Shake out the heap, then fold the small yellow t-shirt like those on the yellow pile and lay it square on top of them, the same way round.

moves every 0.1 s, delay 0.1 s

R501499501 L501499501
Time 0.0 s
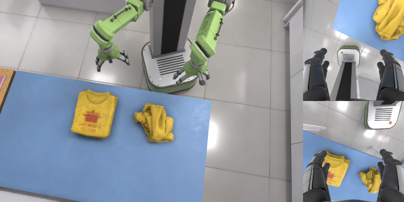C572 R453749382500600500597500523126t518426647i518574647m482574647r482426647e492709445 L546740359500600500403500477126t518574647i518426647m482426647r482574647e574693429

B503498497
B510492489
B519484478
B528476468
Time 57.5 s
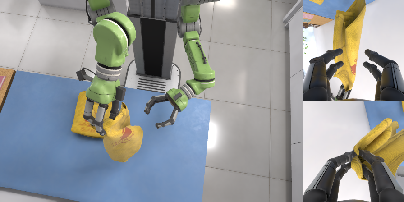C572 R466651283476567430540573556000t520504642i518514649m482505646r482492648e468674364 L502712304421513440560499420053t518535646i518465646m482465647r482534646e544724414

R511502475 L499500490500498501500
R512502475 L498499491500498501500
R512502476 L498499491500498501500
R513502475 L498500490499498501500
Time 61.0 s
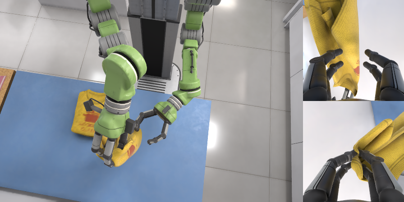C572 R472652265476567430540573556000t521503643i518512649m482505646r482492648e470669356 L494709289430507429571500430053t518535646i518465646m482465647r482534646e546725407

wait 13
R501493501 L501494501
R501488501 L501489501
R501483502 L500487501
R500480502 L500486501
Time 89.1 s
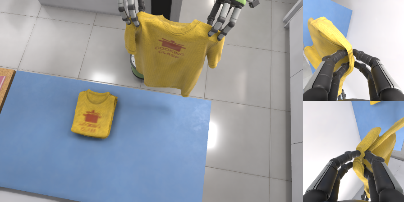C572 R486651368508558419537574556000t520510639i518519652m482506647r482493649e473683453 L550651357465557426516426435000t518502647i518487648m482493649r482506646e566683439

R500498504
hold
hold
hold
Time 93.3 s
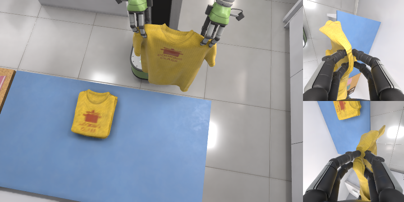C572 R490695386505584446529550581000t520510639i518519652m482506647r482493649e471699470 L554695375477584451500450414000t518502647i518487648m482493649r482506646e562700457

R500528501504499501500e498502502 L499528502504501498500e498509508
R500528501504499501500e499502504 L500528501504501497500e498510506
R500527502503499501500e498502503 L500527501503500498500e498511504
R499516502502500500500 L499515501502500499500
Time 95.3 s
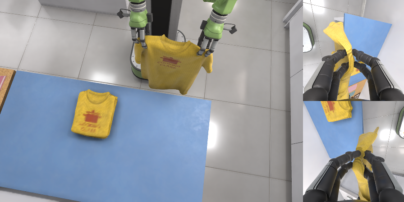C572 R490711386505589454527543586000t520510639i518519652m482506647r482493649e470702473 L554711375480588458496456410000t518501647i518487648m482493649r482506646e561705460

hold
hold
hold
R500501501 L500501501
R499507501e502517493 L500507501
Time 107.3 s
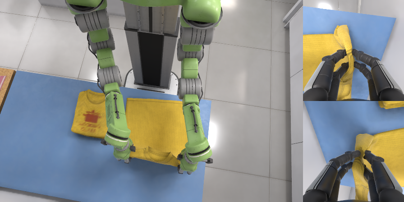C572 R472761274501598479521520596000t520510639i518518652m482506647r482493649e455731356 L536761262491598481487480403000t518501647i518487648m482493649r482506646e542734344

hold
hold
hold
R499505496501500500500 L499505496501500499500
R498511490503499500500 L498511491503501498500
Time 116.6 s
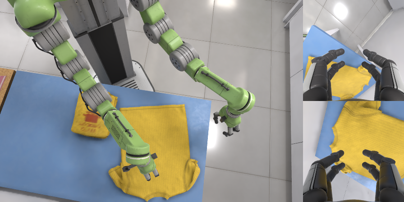C572 R501758264515598485456520587045t518470647i518530646m482531646r482469646e444721329 L585758314504598483551483416045t518531646i518470646m482470647r482530646e532719379

B489462562
B490467555
B492472546
B493478536
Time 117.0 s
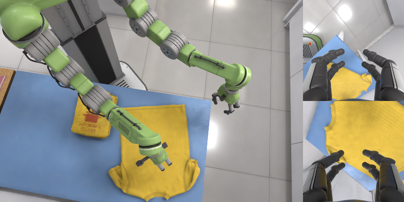C572 R511758272517598488442520579045t518470647i518530646m482531646r482469646e444721327 L586758336507598484565483426045t518531646i518470646m482470647r482530646e523719392

B494484527
B497490517
B499496507
hold
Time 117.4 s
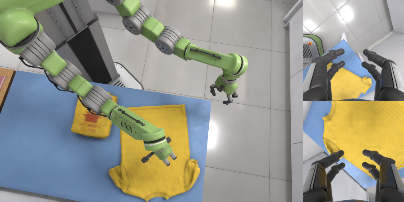C572 R515758276518598489437520575045t518470647i518530646m482531646r482469646e444721327 L585758343508598484569483430045t518531646i518470646m482470647r482530646e519719396

hold
hold
hold
hold
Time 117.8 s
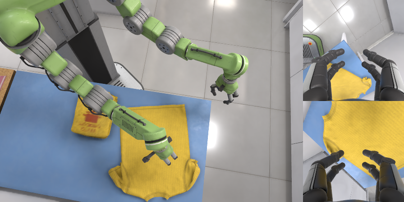C572 R515759276518598489437520575045t518470647i518530646m482531646r482469646e444721327 L586758344508598484569483430045t518531646i518470646m482470647r482530646e519719396

hold
hold
hold
R491500497501507500500t500501500 L484500499500497500500t500495500i500504500m500505500r500496500
R483501492502514500500t500507498i500491498m500491498r500509498 L470501497501495501500
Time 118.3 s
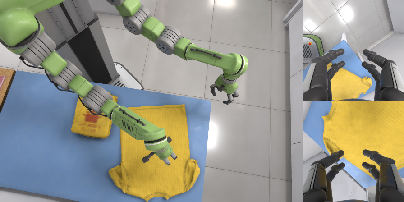C572 R515759276518598489438520576045t518470647i518530646m482531646r482469646e444721327 L585758344508598484569483430045t518531646i518470646m482470647r482530646e517720396

R479502490502517499500t500502500i500498500m500498500r500502500 L464502497501494501500t500495500i500504500r500496500
R478502490502517499500t500504499i500494499m500494499r500506499 L463501496501494501500t500497499i500505499m500506498r500495499
R479502491503517500500t500512497i500484496m500484496r500516496 L464502496501494501500t500491498i500514497m500514496r500486497
R481502491503517500500t500502500i500497500m500497500r500503500 L466503497501494502500t500499500i500501500m500502500r500499500
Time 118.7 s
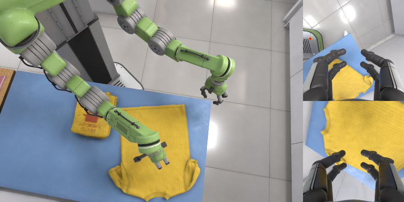C572 R506760272516598488460518590035t518474646i518525646m482525646r482474645e439722326 L570759342508599486576484436033t518524646i518475646m482476646r482525646e507725397

R482502491502517500500t500497502i500505502m500504502r500496502 L466503497501494502500t500502501m500496501
R481502491502517500500t500492502i500510503 L465503497501494502500m500493502r500506502
R480502491502516500500 L465502497501494502500
R480503491503516500500 L464502496501494502500
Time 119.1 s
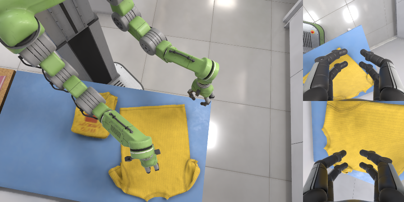C572 R498761267513598488484514598036t518474647i518526647m482525647r482474647e435723325 L555761341508599487582486444032t518525647i518476646m482476646r482524646e498727400

R481501491503517500500m500501500r500499500 L465502496501494501500
R480502491502517500500 L465503497501494501500
R481502491502517500500 L466503497501494502500
R481502491502517500500 L466503497501495502500i500499501
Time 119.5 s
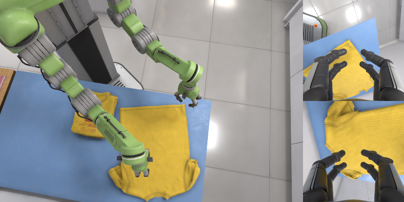C572 R489762263510599489510510599038t518473646i518527647m482527647r482473647e432722324 L540762339508599489587488451033t518525647i518476646m482476646r482525647e489729402

R481502491502516500500 L466502497501495502500
R480502491503516500500 L466502497501494502500
R481501491503517500500 L465502497501494502500
R481502491502517500500 L466503497501494502500
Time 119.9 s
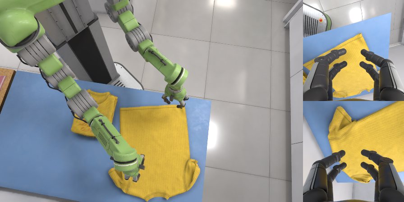C572 R481763259508599491534506594038t518473646i518527647m482527647r482473647e428721322 L525763338507599491591490459034t518525647i518474647m482476646r482525647e482729405

R481502491502517500500 L466503497501494502500
R480502492502517500500 L466502497501494502500
R481502492502516500500 L466502497501494501500
R481502491502516500500 L466503497501494501500
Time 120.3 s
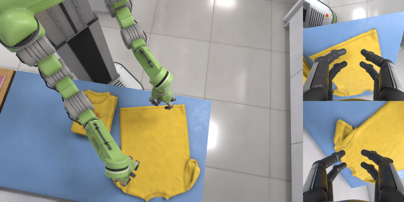C572 R472765255506600492557503582038t518473646i518527647m482527647r482473647e425721320 L510764336506600493594492468034t518525647i518475647m482476646r482525647e476728407

R481502491502517500500 L466503497501494502500
R482502492502517500500 L467503497501494502500
R486504495502516500500 L473505497500494502500
R491506499501515500500 L478508496500494502500
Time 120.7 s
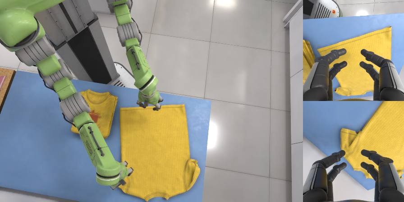C572 R465766251504600495576500565038t518473646i518527647m482527647r482473647e422720318 L495766334505600495597494477034t518525647i518475647m482476646r482525647e472727409

R493509502501514501500 L481510496501494502500e497504497
R494509502501514501500 L481510496501494501500e497504496
R494509502502514501500 L481510496501494501500e496502496
R493508502502514501500 L480509496501494502500e496502496
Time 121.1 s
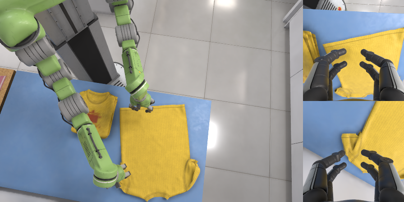C572 R462770251503600496589500546038t518473646i518527647m482527647r482473647e421720319 L487770332504600497599496486034t518525647i518475647m482476646r482525647e470728407

R493509502501515500500 L480510497501494502500
R493509501501515500500 L480510497501494501500
R494508501501514501500 L481509496500494501500
R494508502501514501500 L481509496500494502500
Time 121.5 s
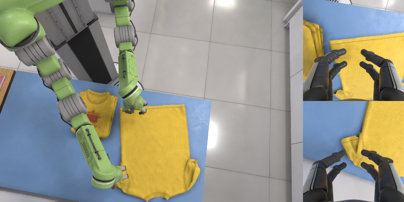C572 R458774251501600498597499525038t518473646i518527647m482527647r482473647e420721319 L478775330502600499600498495034t518525647i518475647m482476646r482525647e468729406

R493508502501514501500 L481510496500493502500
R493507501501513500500 L482509497501494501500
R496504501501508500500 L488505499500497501500
R499501502
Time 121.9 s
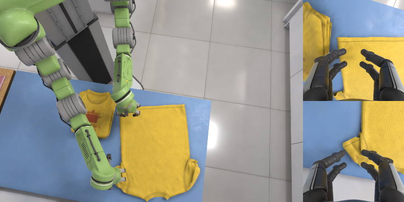C572 R456778251500600500600500506038t518473646i518527647m482527647r482473647e419722319 L470779328501600500600499504034t518525647i518475647m482476646r482525647e467729405

hold
hold
L500499501500500500500
hold
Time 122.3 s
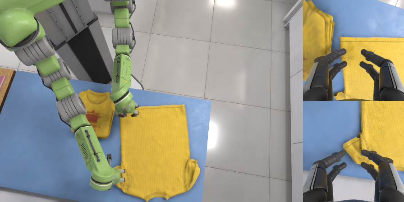C572 R456778251500600500600500505038t518473646i518527647m482527647r482473647e419722319 L470779328500600500600500504034t518525647i518475647m482476646r482525647e467729405

R500499502
R501499502
hold
hold
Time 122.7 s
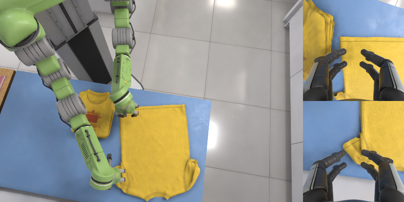C572 R456778251500600500600500505038t518473646i518527647m482527647r482473647e419722319 L469779328500600500600500504034t518525647i518475647m482476646r482525647e467729405

R500499502
hold
R497503502 L498504501
R493510504 L495510501
R491516506e494515506 L494515502e499503500
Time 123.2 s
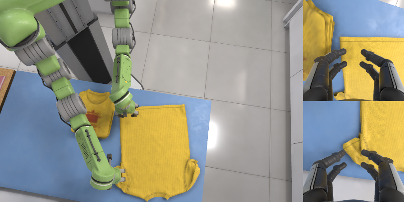C572 R455780252500600500600500505038t518473646i518527647m482527647r482473647e418723320 L469781328500600500600500504034t518525647i518475647m482476646r482525647e467730405

R490517506 L493516502
R492515505e497506503 L494515502e499510501
R496512503 L496512501
R499511502 L498511501
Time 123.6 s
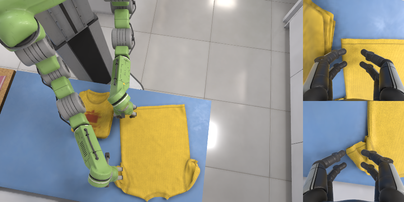C572 R452787254500600500600500505038t518473646i518527647m482527647r482473647e416727322 L466788328500600500600500504034t518525647i518475647m482476646r482525647e466733405

R500511501 L499511501
R500510501 L499511501
R500510501 L499510502
R500508501 L499507502
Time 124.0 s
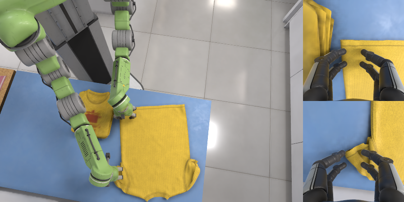C572 R452792254500600500600500505038t518473646i518527647m482527647r482473647e416729322 L466793328500600500600500504034t518525647i518475647m482476646r482525647e466735406

hold
L500501501
hold
hold
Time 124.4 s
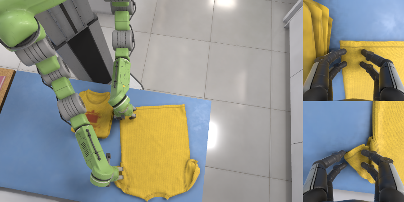C572 R452794254500600500600500505038t518473646i518527647m482527647r482473647e416729322 L466794329500600500600500504034t518525647i518475647m482476646r482525647e466735406

hold
R500500502 Li500500499
R500501502 L500501501
R500501501 L500502501r500501500
R500501501
R499501501
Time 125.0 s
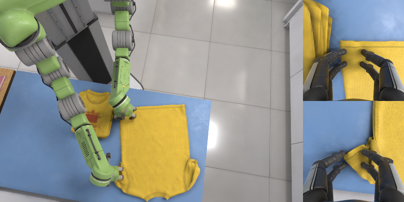C572 R452794254500600500600500505038t518473646i518527647m482526647r482473647e416730322 L466794328500600500600500504033t518525647i518475646m482476646r482525646e466736406

R499502501 Lm500499500
Rm500501500 Li500500501m500499501
L500502502t501500500
Ri500501500
hold
Lm500498500
Li500499500
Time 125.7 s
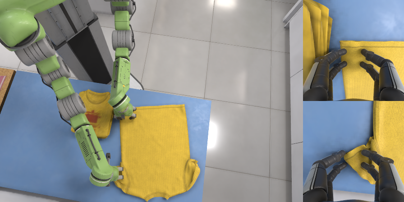C572 R452794254500600500600500505039t518473646i518527646m482527646r482473647e416730322 L466794329500600500600500504034t519525646i518475647m482475646r482525647e466736406

Lt500501500
Li500499501r500501501
hold
Li500499501
R500502501 L501503501t499500501
L502503501m500499501
L503502502t499500500
Li500499500r500502500
hold
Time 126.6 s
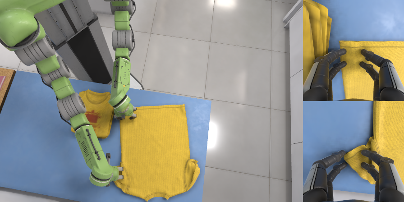C572 R452794254501600500600499505039t518473646i518527646m482527646r482473647e416730322 L466794329500600500600500505034t518525647i518474647m482474647r482524647e466736406

hold
Rm500501501
Lr500502501
Ri500501501 Lt501501500m500501500
R500501501 Li500501500
L501503501
R500502501
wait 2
Rt500504500i500495500m500495500r500505500 L501502502t500495500i500505500m500505500r500495500
L502502502
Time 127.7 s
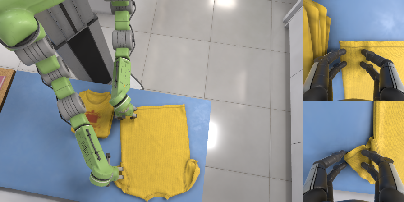C572 R452794254501600500600499505038t518473646i518527647m482527647r482473647e416730322 L466794328500600500600500504035t519525646i518475647m482475647r482525647e466736406

Rt500504500i500495500m500495500r500505500 L502503502i500505500m500505500r500495500
Rt500504500i500495500m500495500r500505500 L502503502t500495500i500505500m500505500r500495500
Rt500504500i500495500m500495500r500505500 L502502502i500505500m500505500r500495500
Rt500504500m500495500r500505500 L502502502t500496500m500505500r500495500
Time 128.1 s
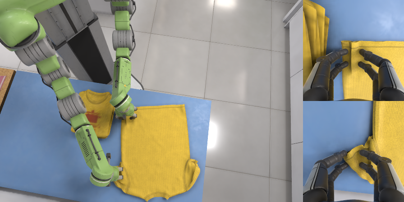C572 R452794254501600500600499505027t518478646i518521646m482521646r482479647e416730322 L467794329500600500600500505022t519519646i518481646m482481647r482519647e466736406

Rt500504500i500496500m500496500r500505500 L502503501t500495500i500504500m500505500r500495500
Rt500504500i500496500m500496500r500505499 L503503501i500504500m500505500r500495500
Rt500504501i500496501m500496501r500505500 Lt500496500i500504500m500504500r500496500
Rt500504501i500496501m500496501r500505500 L502502502t500496500i500504500m500504500r500496500
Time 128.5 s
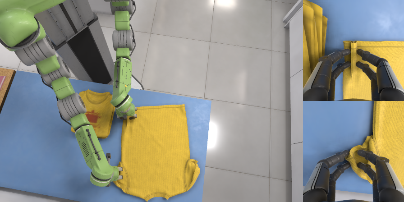C572 R452794254500600500600500505017t518483646i518516646m482516646r482485646e416730322 L468794329500600500600500504012t519514646i518486646m482487646r482513646e467736406

Rt500505500i500496500m500496500r500504500 L502502502t500496500i500504500m500504500r500496500
R499503502t500506500i500495500m500495500r500505500 L503503502t500496500i500504500m500504500r500496500
Rt500506499i500495500m500495500r500505500 Lt500496500i500504500m500505500r500495500
R499502501t500506500r500505500 L502503502t500495500i500505500m500505500r500495500
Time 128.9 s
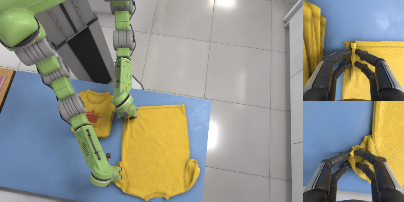C572 R452794254500600500600500505006t518489647i518511646m482511646r482490647e416730322 L469794329500600500600500504005t519510646i518488646m482489647r482510647e467736406

Rt500506500i500496501m500496501r500505500 L502503502t500495500i500505500m500505500r500495500
Rt500505500i500496500m500495500r500506499 Lt500495500i500505500m500501500r500494500
Rt500507499i500495500r500507499 Lt500494499i500502499r500493499
Rt500503499i500498499m500498499r500508499 Lt500498499r500492499
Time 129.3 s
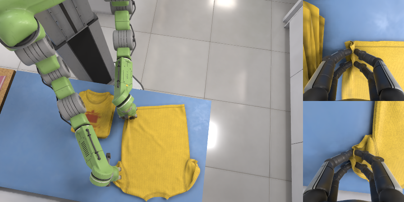C572 R452794254500600500600500505000t518493648i518509647m482509648r482492648e416730322 L470794329500600499600500505002t519507648i518489648m482489648r482507648e467736406

Rt500512495i500486494m500486494r500515493 L500503502t500489495i500516493m500516493r500485493
R500503501t500521489i500473486m500473486r500527484 Lt500482490i500528486m500529485r500474485
R500502502t500527483i500464477m500463477r500536475 Lt500475485i500537478m500538477r500466476
Rm500464477
Lm500537477
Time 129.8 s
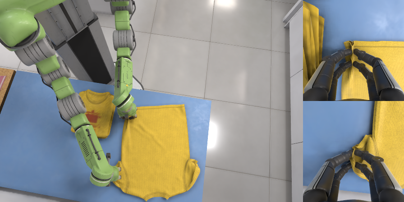C572 R452794254500600500600500505000t518494648i518509647m482509647r482493648e416730322 L470794329500600500600500505000t519506647i518489647m482490647r482505647e467736406

hold
Rt500526484
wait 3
R502493501500501500500 L502498501501500501500
R504484500 L503494501501500502500
R506478499i500465478 L503491501500500503500
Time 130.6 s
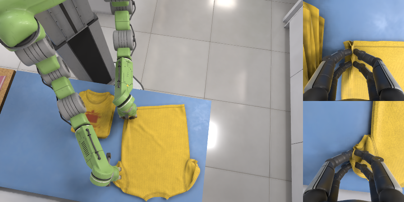C572 R453791253500600500600500504000t518494648i518509647m482509647r482493648e416728322 L470793329499600500600501505000t519506647i518489647m482490647r482505647e467735405

R506476500 L503490502
R506476501 L504490502500500502500
R507477500500501500500 L504490502500501503500
R514481500499501500500 L506492501500500504500
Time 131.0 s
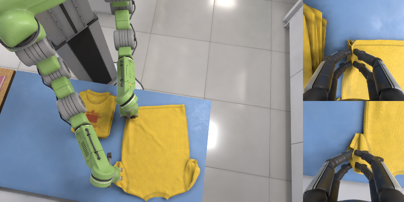C572 R455781253500600500600500504000t518494648i518509647m482509647r482493648e418723321 L472789329495600500600505504000t519506647i518489647m482490648r482505647e468733405

R521485501498500500500 L508494501500500505500
R524486501498500500500 L509495501500500506500
R524486501497500500500 L509496502499500507500
R524486501497500500500 L509496502499500507500
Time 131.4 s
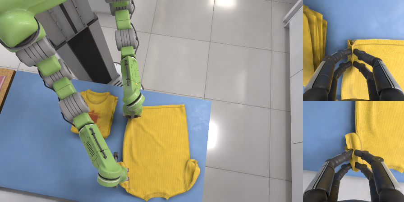C572 R465775252500600496600500503000t518494648i518509647m482508647r482493648e423719319 L475787329486599500599514504000t519505647i518489647m482490648r482505647e471732405

R524486501497500500500 L509495502500500506500
R524486501497500500500 L509495501500500506500
R524489502497500499500 L509496501499500506500
R524495502496500499500 L508498502500500506500
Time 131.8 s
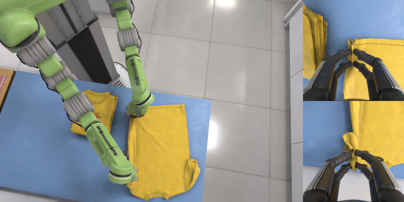C572 R476770252500600492600500503000t518494648i518509647m482508647r482493648e429715318 L479785329476597499597524504000t519505647i518489647m482490648r482505647e474731404

R524503502496500499500 L507500502500500506500
R525505501496500498500 L507502502499500506500
R525506502496500498500 L508502502499500505500
R525506502495500498500 L508501501500500505500
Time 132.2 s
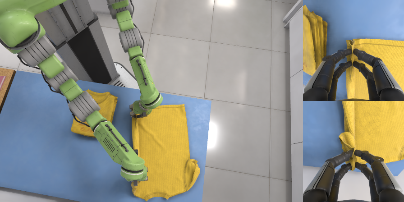C572 R487772252502599487600499503000t518494648i518508647m482508647r482493648e435715318 L482785329468595499595532504000t519505647i518489647m482489648r482505647e476730403

R525506502495500498500 L507502501500499506500
R525506502496500498500 L507502502499500506500
R524507502496499498500 L507502502499500505500
R521511502496499498500 L506504502500500505500
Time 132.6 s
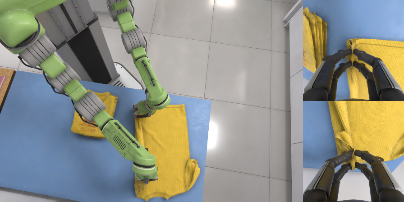C572 R498775252504598481600497504000t518494648i518508647m482508647r482493648e441715318 L485786329460592499591540504000t519505647i518489647m482489648r482505647e479730401

R517516502496500498500 L505505501500500505500
R516518503496500497500 L505505501500500504500
R516518502496500497500 L505505501500500504500
R516518502496500498500 L505506502499500504500
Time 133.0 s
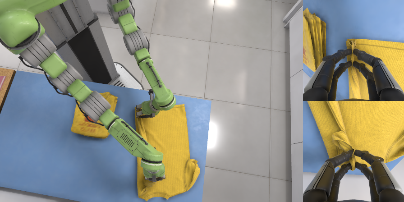C572 R506783252506597476600494504000t518494648i518508647m482508647r482493648e445717319 L488789329453588499588547504000t519505647i518489647m482489648r482505647e482730399

R515516503496500498500 L505505501499499504500
R509509502497500498500 L502503501
R502503501 L500501501500500501500
R499499501
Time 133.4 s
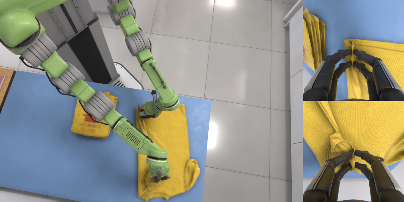C572 R511788252508596472600493504000t518494648i518508647m482508647r482493648e447718320 L489791329450586498586550504000t519505647i518489647m482489648r482505647e484731399

L499499501
hold
hold
L500500502
L500500502
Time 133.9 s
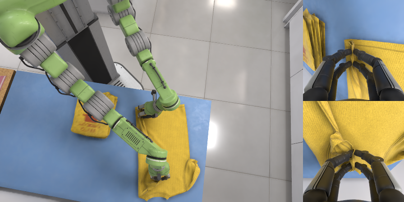C572 R511788252508596472600493504000t518494648i518508647m482508647r482493648e447718320 L489791330450586498586550504000t519505647i518489647m482489648r482505647e484731399

R498499501
hold
hold
hold
hold
